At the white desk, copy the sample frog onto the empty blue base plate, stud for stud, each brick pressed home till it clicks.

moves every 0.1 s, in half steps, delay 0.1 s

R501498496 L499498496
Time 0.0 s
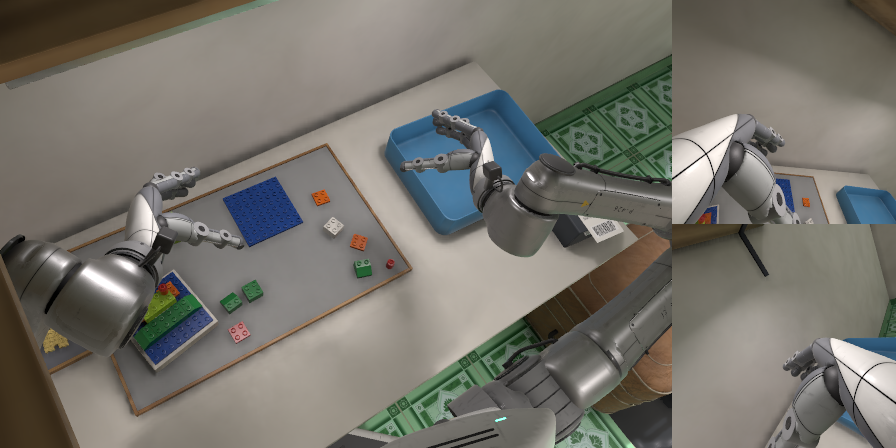C560 R562681394421540546552505585104t509490633i525612635m507613635r489613631e673670349 L481664345568556547562491422104t509510633i525388635m506387635r489387631e418703276

Li499500500m500502500
Li497500500m499521498r499511501
Li494500500m498547484r499545493
Li493500500m500558458r500563468
Lm501542454r501554444
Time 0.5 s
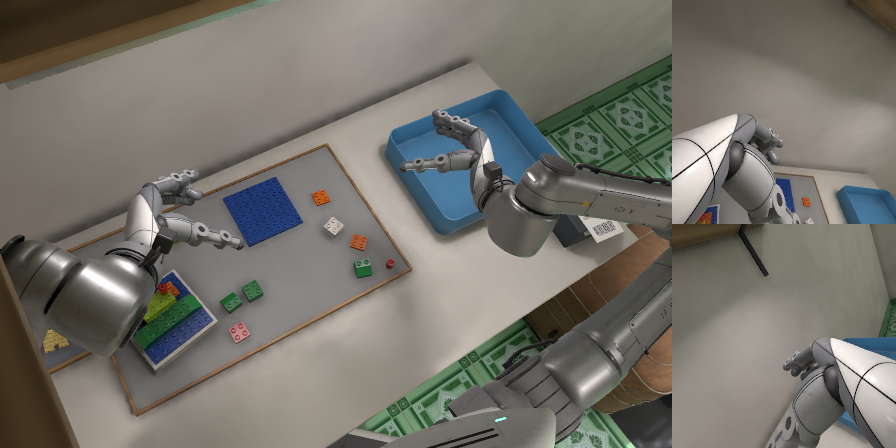C560 R562681394421540546552505585104t509490633i525612635m507613635r489613631e673671349 L481664345568556547562490422088t509510633i520388635m505424626r487418629e418703276

Lm502518467r502525450
hold
Lm500501493
Lt500498501i499501500m500500495r500499497
L501506496500498500500t501494501i499504501
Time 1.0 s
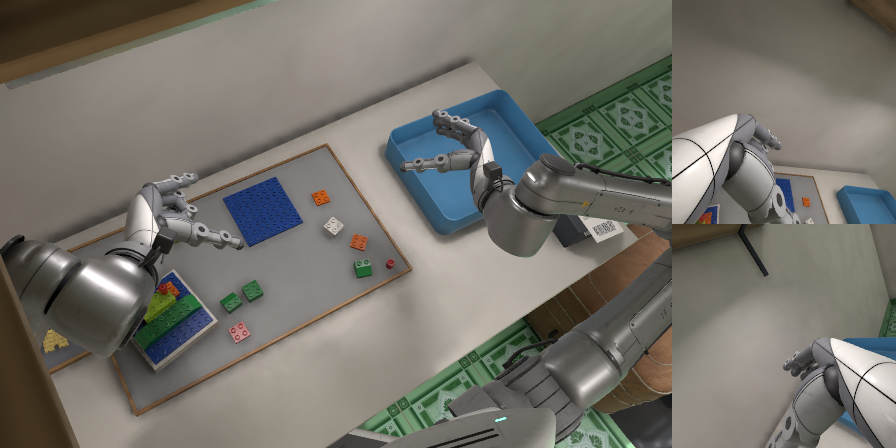C560 R562681394421541546552505585104t509490633i525612635m507613635r489613631e673671349 L481664345568556547562490422072t509510633i517389635m506453583r489457573e418703276

L504520493500492500500i500504500
L508532488498486501500t500497500e492502485
L511540484498482501500i500499499e487490475
L513546483495478503500e484484476
L513552483495474503500e488484484
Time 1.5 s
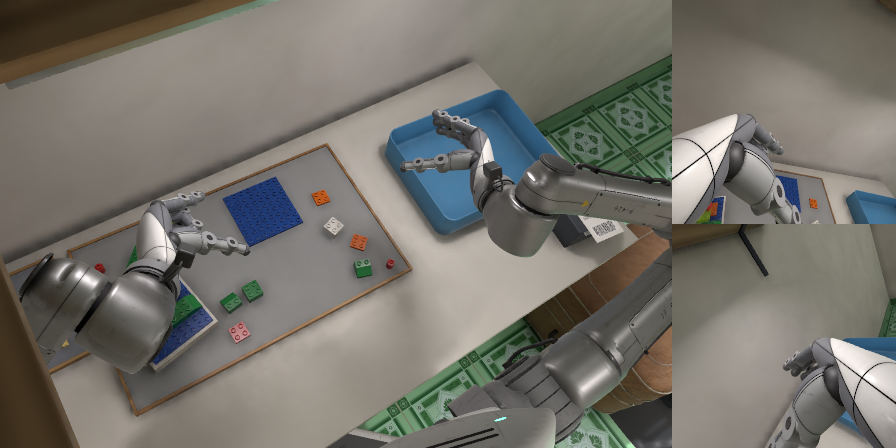C560 R562681394421540546552505585104t509490633i525612635m507613635r489613631e673670349 L483672344562557553570490429062t510504635i516399637m507453580r489456571e416703273

L513552483495472503500t499500500i500496499e491474489
L513550483494472505500t500493502i500503500m500500497r500500498e493458494
L513548485493472504500t501497500i500494498m500499500r501500500e498448501
L512546487493472502500i500494498m500500501r500500501e503448509
L512546487493472502500e509450519
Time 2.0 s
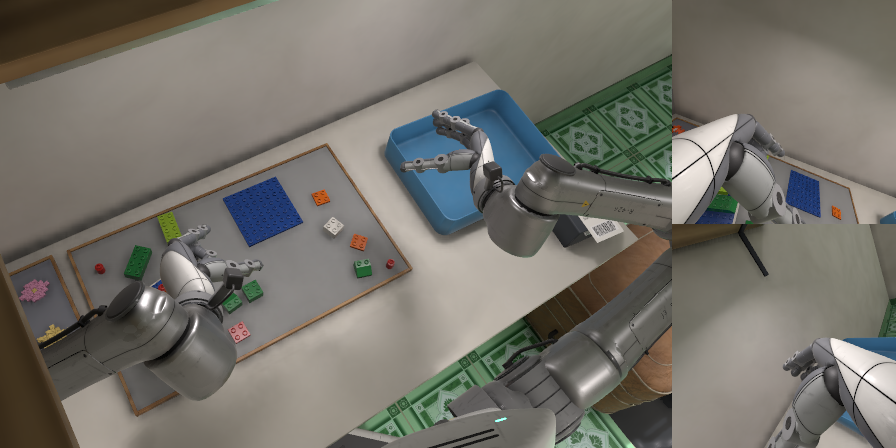C560 R562681394421540546552505585104t509490633i525612635m507613635r489613631e673670349 L486687341544562565587489452058t510501634i516400637m507453580r489456571e414692271

L510544486494470505500t501498499i500495498e514452529
L510542486494470505500t501496500i500495498e522452538
L512542487493470502500t501496500e527448542
L514542489493472502500t501495500i500491498e532432539
L511542491493472504500t501495500e537416536
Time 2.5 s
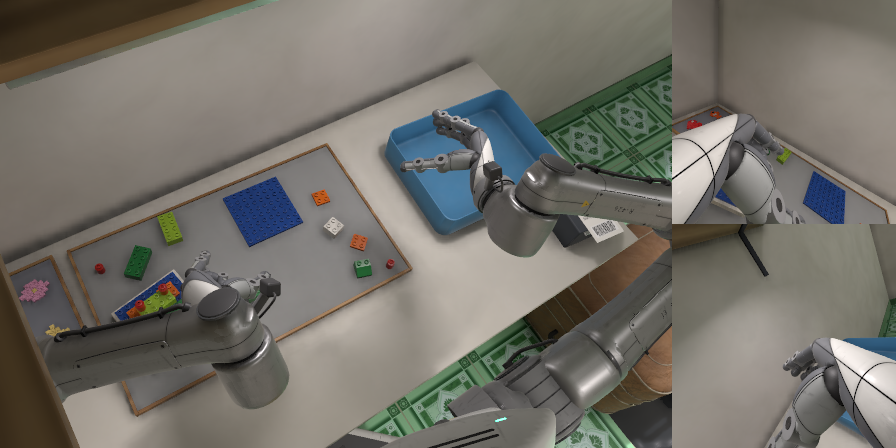C560 R562681394421541546553505585104t509490633i525612635m507613635r489613631e673670349 L488698338526565571596489475056t511498634i517399637m507453581r489456572e419681278

L509540490493470504500t501495500e545412538
L509540490493470502500t501495500e553416539
L509540490493470502500t501495500e559424540
L509542490493470502500t501496500e562444545
R499496498 L509542492493470504500t501496500e563460548
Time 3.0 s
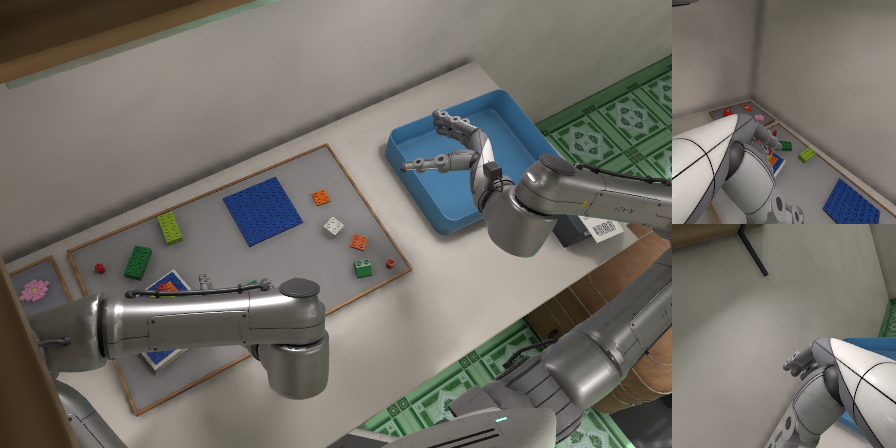C560 R562681394421541546553505585104t509490633i525612635m507613635r489613631e673670349 L490709337505569572600491502051t512490634i517391635m507453581r489456572e432660289

L509542492493472504500t501496500e564472546
L509542492493472502500t501496500e560482543
L509544492493470502500e556496544
L508546494493470502500t501497500e554508543
L508546494493470502500e551514540
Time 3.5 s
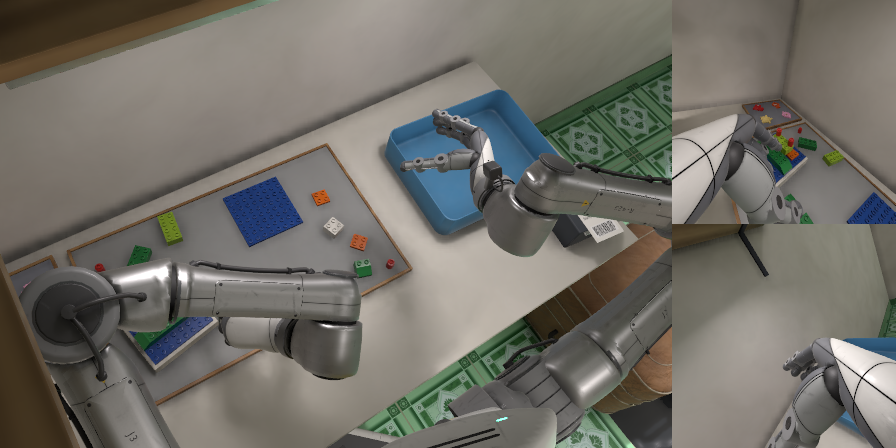C560 R562681394421541546553505585104t509490633i525612635m507613635r489613631e672669349 L491721335484573567596495529046t513485634i517391635m507453581r489456572e448653301

L508548494495472503500e552512536
L508550494495472503500t500498500e550512534
L507552496493472502500e549514531
L507556496493472502500e545518530
L506554495496474501500t500499500e544520526
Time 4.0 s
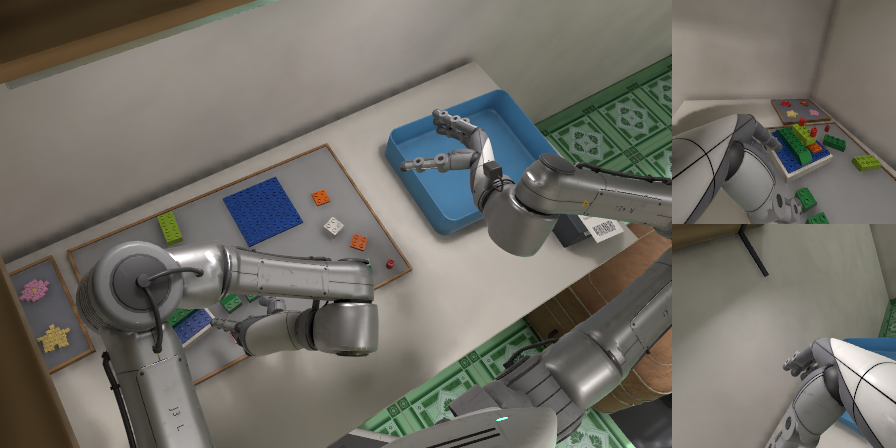C560 R562681394421541546552505585104t509490633i525612635m507613635r489613631e672669349 L492735334465575556585500553044t513482634i517391635m507453581r489456572e462657310

L506550495496476501500t500499500e544514521
L503544497496480501500e543504517
L503536497498486501500t500499500e540500514
L502524499498492499500e524500509
L501510498
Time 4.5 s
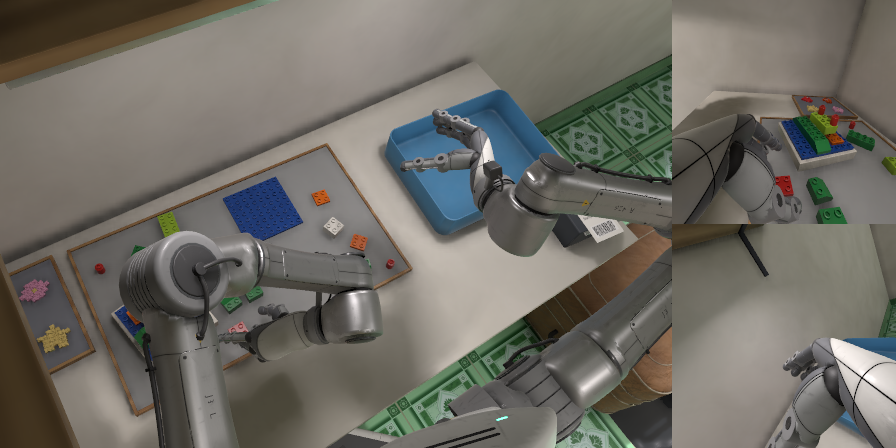C560 R562681394421541546552505585104t509490633i525612635m507613635r489613631e672669349 L493747333454576547574503567043t513481634i517391635m507453581r489456572e474659316

Li500502501m500500499r500500499
Lt500493499i500509502m500500497r500500497
Lt500501500i500501500m500499500r500501500
Lt500500501i500502499m500500501r500500501
Lt500501501i500500499
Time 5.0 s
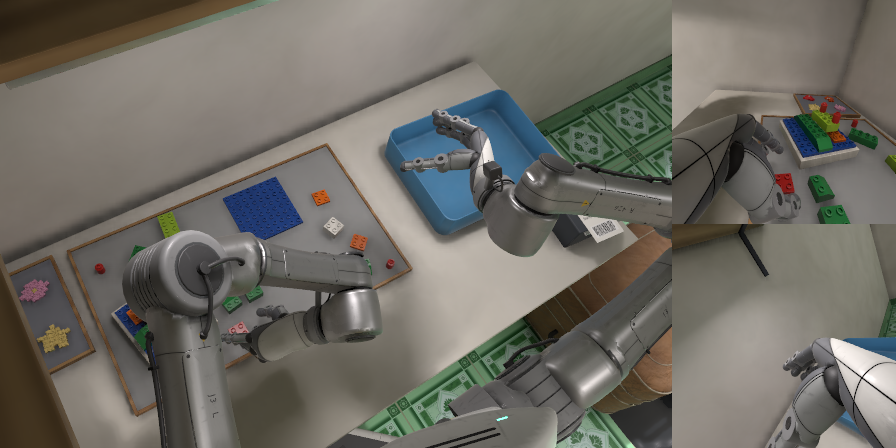C560 R562681394421541546552505585104t509490633i525612635m507613635r489613631e672669349 L493748333455576546574503568038t514479634i517396636m507453579r489457570e475659316

L499496496t500500501i500503499
Lt500500499i499504500
Li500504500
Li500505500
Lt500501500i500504500
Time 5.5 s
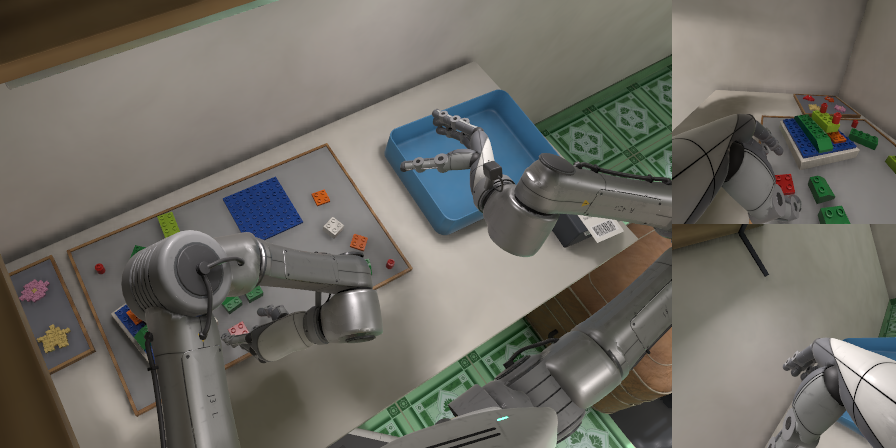C560 R562681394421541546552505585104t509490633i525612635m507613635r489613631e672669349 L493748333455576546574503568036t514480634i516401636m507453580r489456572e474659316

Li500504500
Li500505500
hold
Lt499505500i500505500
Li500505500
Li500505500
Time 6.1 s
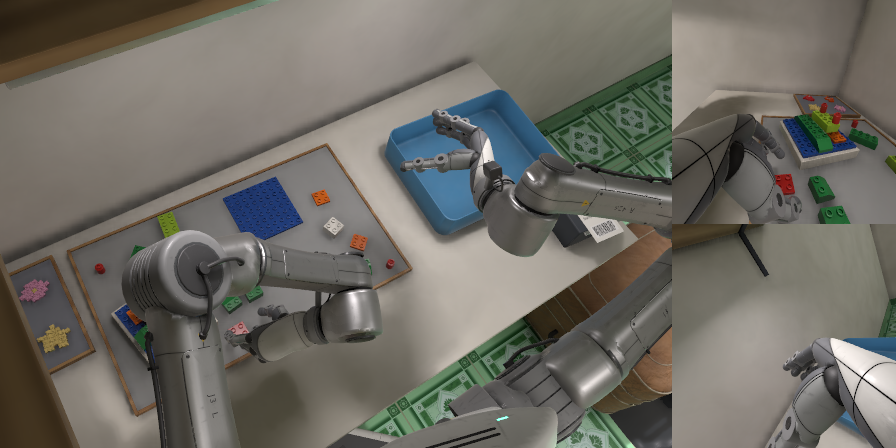C560 R562681394421541546552505585104t509490633i525612635m507613635r489613631e672669349 L493748333455576546574503568034t513481634i516408635m507453580r489456572e474659316

Lt500503500i500505500
Li500505500
Li500505500
Lt500501500i500505500
Lt500501500i500505500
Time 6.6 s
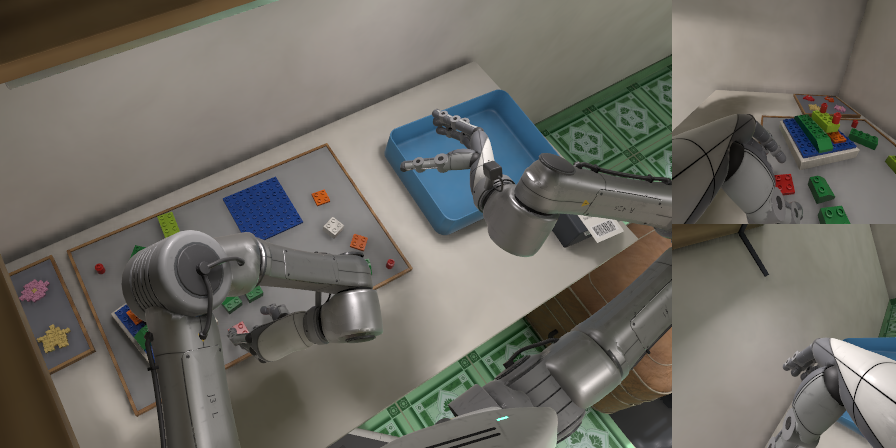C560 R562681394421541546552505585104t509490633i525612635m507613635r489613631e672669349 L493748333455576546574503568035t513487634i516417636m507453580r489456572e474659316

Li500505500
Li500505500
Li500505500
Li500505500
Li500505500
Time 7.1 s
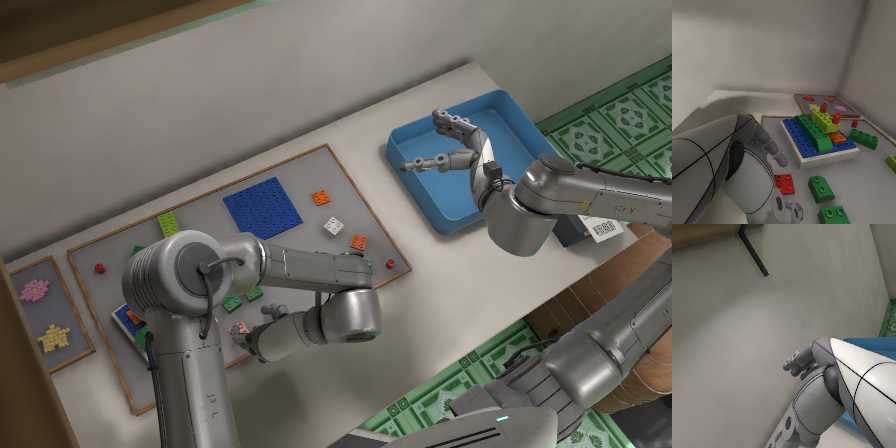C560 R562681394421541546552505585104t509490633i525612635m507613635r489613631e672669349 L493748333455576546574503568033t512487634i517424636m507453580r489456572e474659316

Li500505500
Li500505500
Li500506500
Li500506500
Li500506500
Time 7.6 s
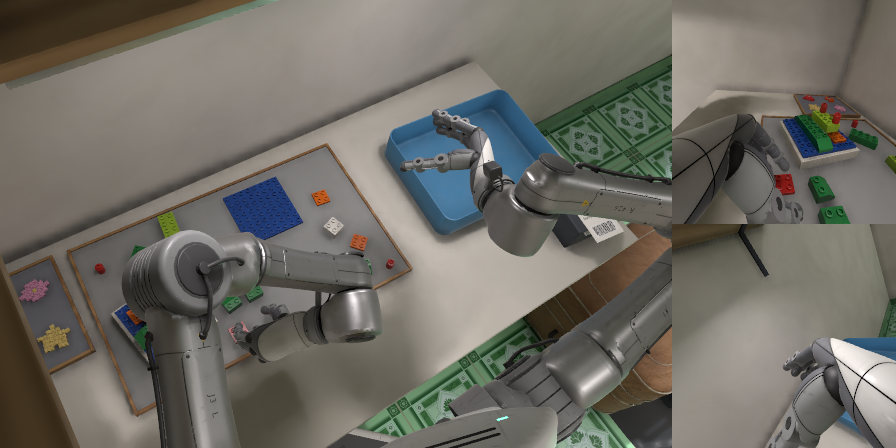C560 R562681394421541546552505585104t509490633i525612635m507613635r489613631e672669349 L493748333455576546574503568029t512487634i517431636m507453580r489456572e474659316

Li500506500
Li501506500
Li501506499
Li501506499
Lt501490500i501507498m500500499r500500499
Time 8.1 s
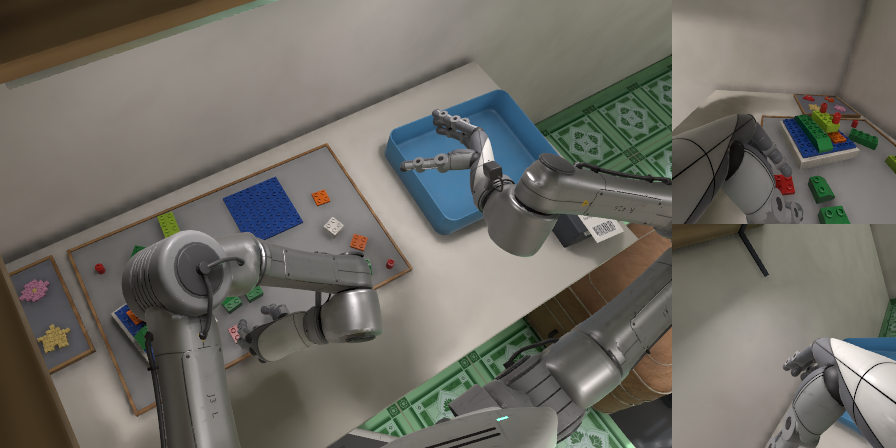C560 R562681394421541546552505585104t509490633i525612635m507613635r489613631e672669349 L493748333455576546574503568024t512487634i518441636m507453580r489456572e474659316

Lt501495500i500500501m500499500r501500500
Lt501493500i500501500
Lt501494500m500500501
Lt501493501i500501500
Lt501493500r499500500
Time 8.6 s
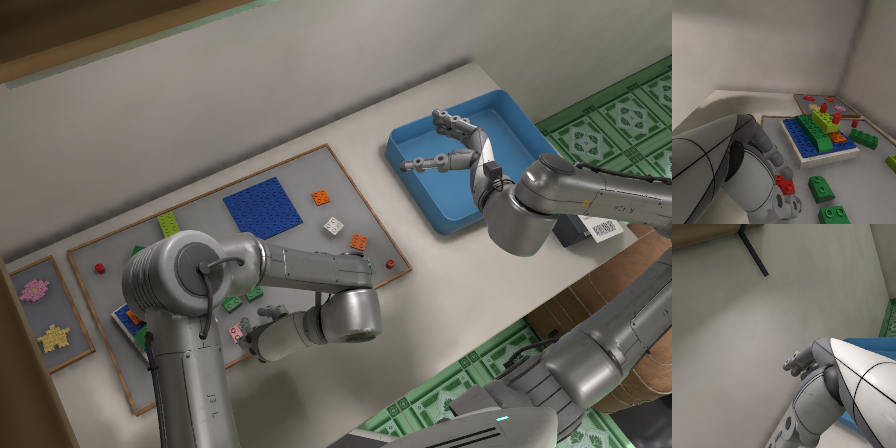C560 R562681394421541546552505585104t509490633i525612635m507613635r489613631e672669349 L493748333455576546574503568014t514479634i518445635m507453580r490456571e474659316

Lt501493500
Lt501493500i500501500
Lt501494500
Lt501494500
Lt501494500
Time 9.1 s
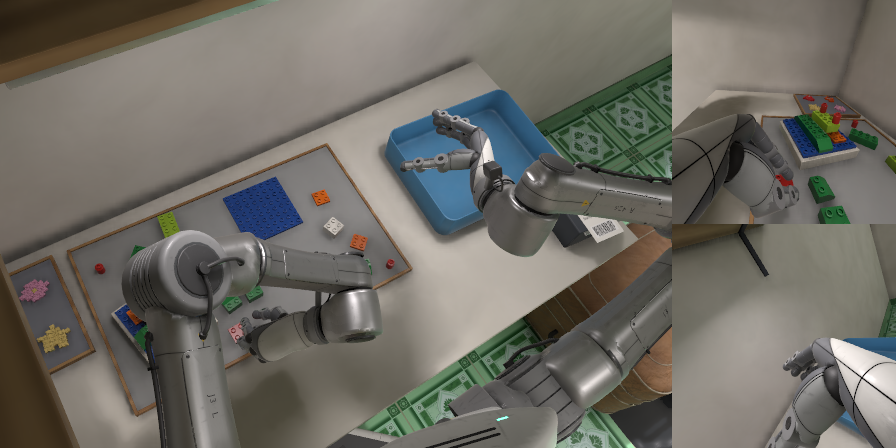C560 R562681394421541546552505585104t509490633i525612635m507613635r489613631e672669349 L493748333455576546574503568003t515468634i518445635m507453581r489456571e474659316

Lt501495500
Lt501495500
Lt501495500
Lt501495500
Lt501496500
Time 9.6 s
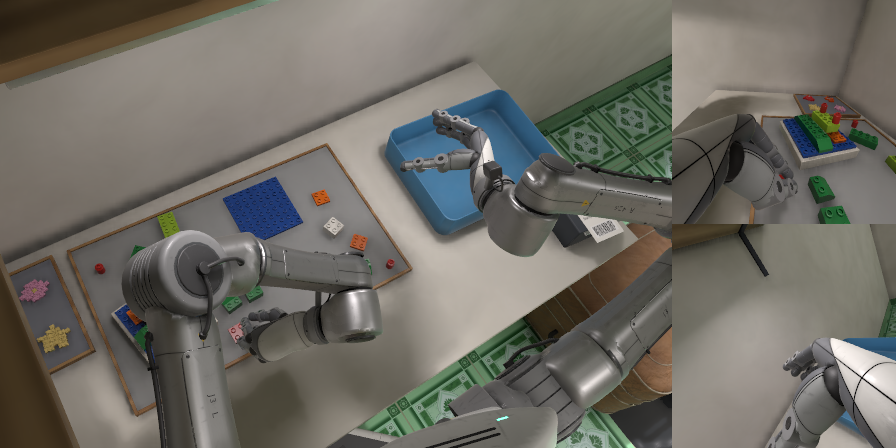C560 R562681394421541546552505585104t509490633i525612635m507613635r489613631e672669349 L493748333455576546574503568000t517460634i518445635m507453581r489456571e474659316

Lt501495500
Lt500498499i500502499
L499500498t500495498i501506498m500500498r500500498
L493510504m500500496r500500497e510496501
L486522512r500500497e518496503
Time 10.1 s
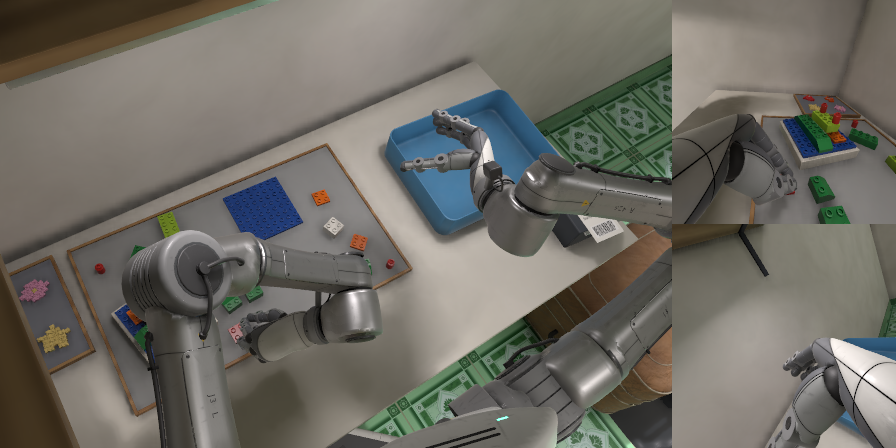C560 R562681394421541546552505585104t509490633i525612635m507613635r489613631e672669349 L493748333455576546574503568000t517458634i518445635m507453580r489456571e474659316

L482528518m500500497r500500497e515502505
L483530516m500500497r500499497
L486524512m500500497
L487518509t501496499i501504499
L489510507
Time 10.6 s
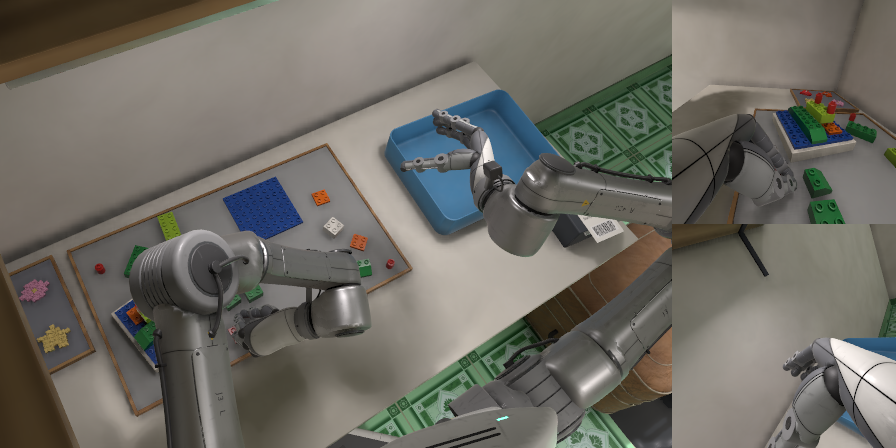C560 R562681394421541546552505585104t509490633i525612635m507613635r489613631e672669349 L489755338455576546574503568000t517458634i518445635m507453575r489455566e476660317

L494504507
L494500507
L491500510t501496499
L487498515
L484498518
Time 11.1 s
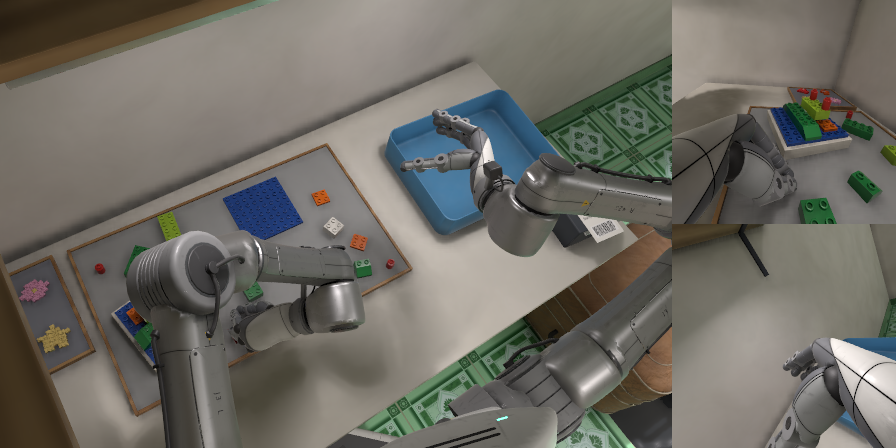C560 R562681394421540546552505585104t509490633i525612635m507613635r489613631e672669349 L487756340455576546574503568000t517458634i519445635m507453574r489455566e475662317

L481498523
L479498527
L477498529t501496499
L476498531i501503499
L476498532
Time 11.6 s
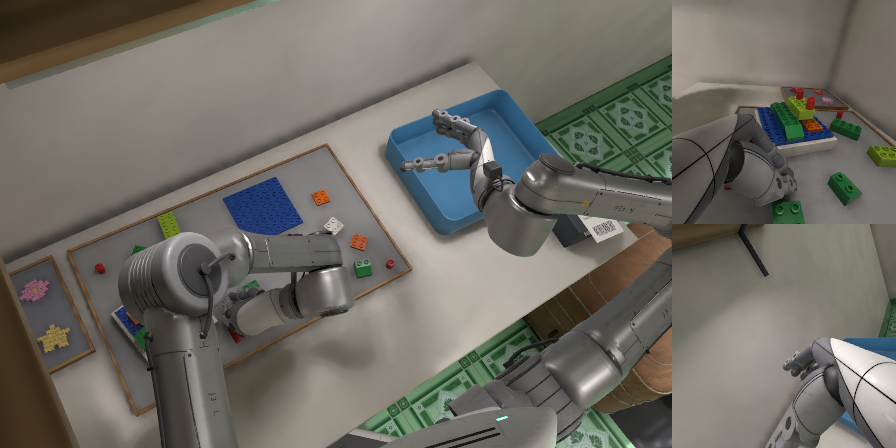C560 R562681394421541546552505585104t509490633i525612635m507613635r489613631e672669349 L482756347455577546574503568000t517458634i519445635m507453574r489455566e473662316

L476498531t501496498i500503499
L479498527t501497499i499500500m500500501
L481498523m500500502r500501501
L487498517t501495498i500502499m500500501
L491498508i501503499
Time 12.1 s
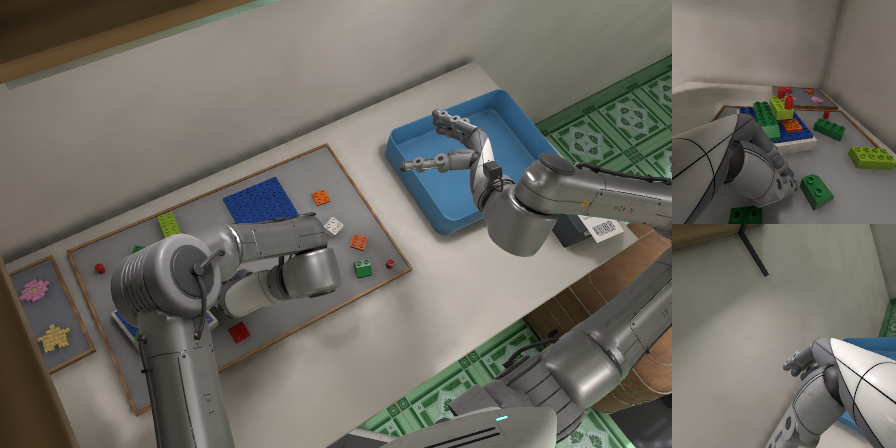C560 R562681394421541546552505585104t509490633i525612635m507613635r489613631e672669349 L476756356455577546573503568000t517458634i518445636m507453575r489456566e471662316

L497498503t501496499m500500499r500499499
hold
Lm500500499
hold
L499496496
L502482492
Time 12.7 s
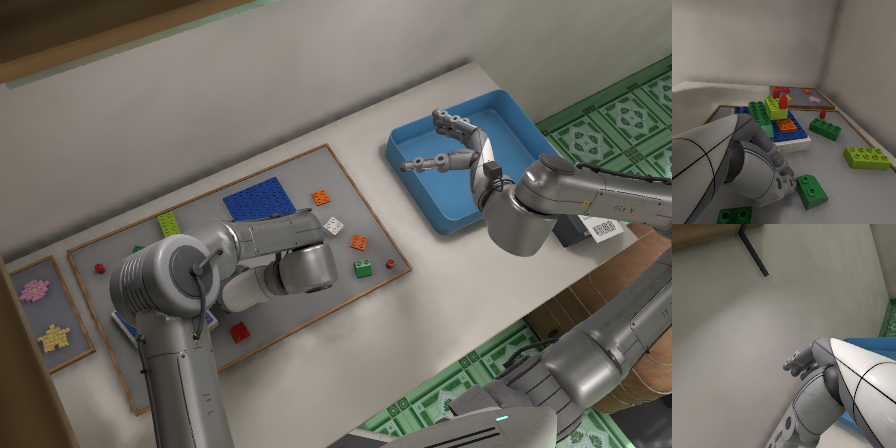C560 R562681394421541546552505585104t509490633i525612635m507613635r489613631e672669349 L475756357455576546574503568000t517457634i519445636m507453574r489455566e471663316

L505462491
L502436494502506501500
L497418497504512501500
L490404499508518502500
L483398501508524502500
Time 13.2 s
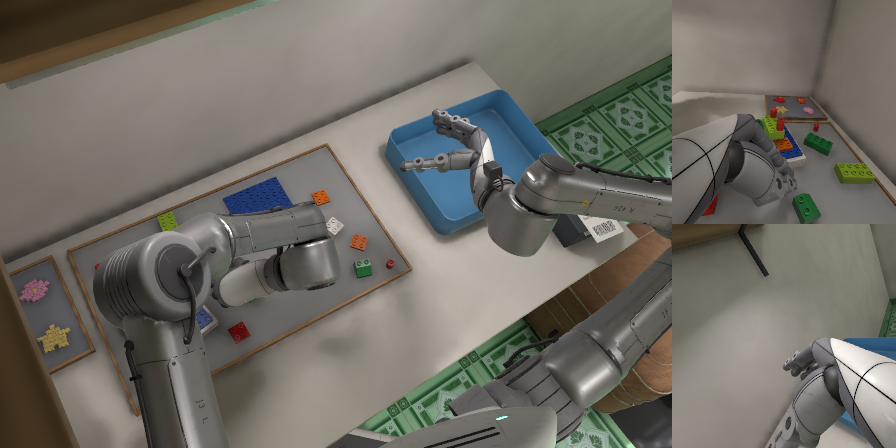C560 R562681394421540546552505585104t509490633i525612635m507613635r489613631e672669349 L475742356457575550578502563000t517457634i519445636m507453574r489455566e469653312

L477394506510528503500
L474394509510530503500
L470396510510532503500e466424425
L466398511510532501500e462430418
L461400513512532502500
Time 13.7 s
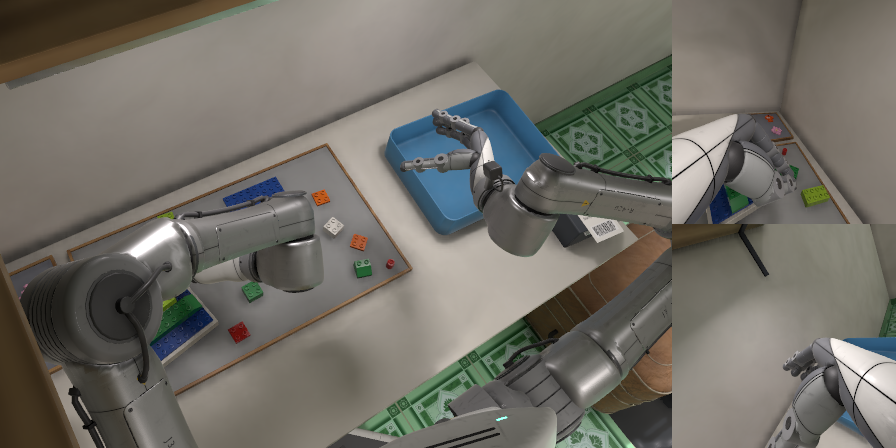C560 R562681394421540546552505585104t509490633i525612635m507613635r489613631e672670349 L469715360472570566592499540000t517457634i519445636m507453574r489455566e461631295

L458402517512532503500
L453404519512534503500
L449406523510532503500i501503499
L445408523510530503500
L443410525510528501500i500503499e451496419
